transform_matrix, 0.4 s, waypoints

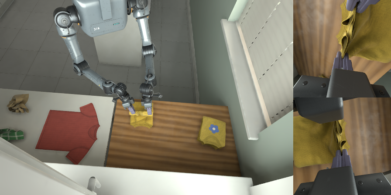R 561 -21 896, 46 23 -86, 84 -43 33, 4. L 615 82 898, 37 1 -93, -84 43 -33, 5. Base. Camera 1152 -260 2093, -47 27 -84, 43 90 5
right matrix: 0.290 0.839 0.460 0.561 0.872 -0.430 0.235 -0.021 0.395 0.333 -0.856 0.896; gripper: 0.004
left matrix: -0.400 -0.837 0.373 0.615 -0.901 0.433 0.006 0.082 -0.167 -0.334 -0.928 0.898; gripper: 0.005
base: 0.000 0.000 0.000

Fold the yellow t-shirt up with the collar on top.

right matrix: 0.292 0.841 0.454 0.578 0.868 -0.433 0.244 -0.029 0.402 0.323 -0.857 0.865; gripper: 0.001
left matrix: -0.393 -0.844 0.365 0.632 -0.905 0.426 0.009 0.075 -0.163 -0.326 -0.931 0.866; gripper: 0.004
